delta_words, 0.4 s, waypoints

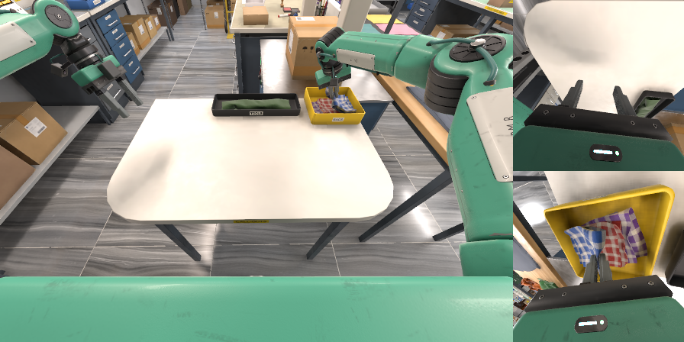R 312 410 703, 39 90 18, -92 40 0, 6. L -366 321 483, 37 92 -13, 16 7 98, 59. Base. Head 0 52. Camera 490, 0 79 61, 100 0 0

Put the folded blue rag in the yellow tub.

R left 26 down 13 open 1 L right 0 tipnear 1 B500500500 E496499
